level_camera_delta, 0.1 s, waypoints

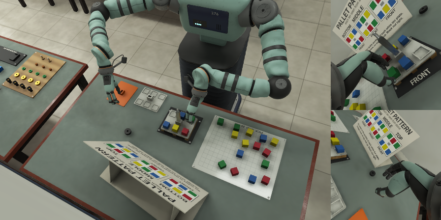R -304 860 663, 15 99 -1, -11 0 -99, 38, tips 13 14 104, 18 65 105, 3 64 105. L 18 949 594, -1 100 -2, 42 2 91, 36, tips 13 -15 105, 18 -64 105, 4 -64 106. Base. Camera 1008, -9 83 56, 99 11 0

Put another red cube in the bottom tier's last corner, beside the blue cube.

R500500500500500500499t499500500i500500500m500500500 L541489478500500500502t500502500i500499500m500499500 B500501500
